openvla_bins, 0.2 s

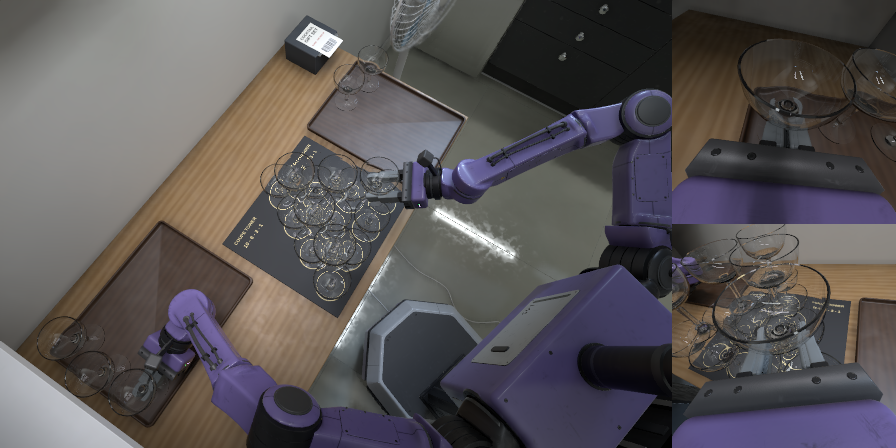R 86 -83 842, -93 3 38, 10 -94 32, 36. L -407 354 779, -53 84 13, -83 -55 13, 9. Base. Camera 910, 6 -32 -95

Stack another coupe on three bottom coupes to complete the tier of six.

128 128 128 128 128 128 97 128 128 127 128 128 128 0 128 128 128
